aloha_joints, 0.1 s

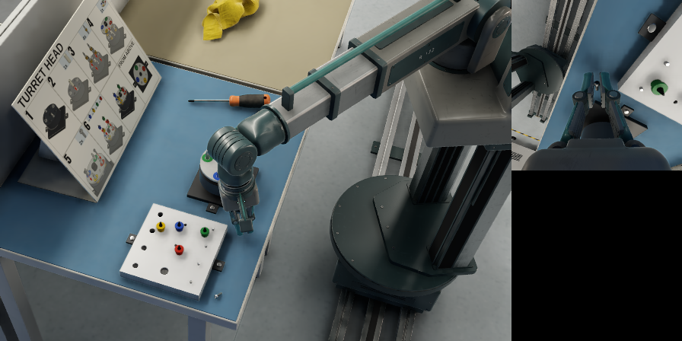R joints -32 86 94 94 7 -91 -64, 565 357 839, -14 6 -99, 98 11 -14, 8. Torso joints 622. Camera 724 1187 2065, -13 -62 -78, -99 12 7
[-0.559, 1.496, 0.094, 0.094, 0.129, -1.586, -1.117, 0.08, 0.622]

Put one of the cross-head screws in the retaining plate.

[-0.532, 1.504, 0.107, 0.107, 0.216, -1.661, -1.538, 0.07, 0.622]
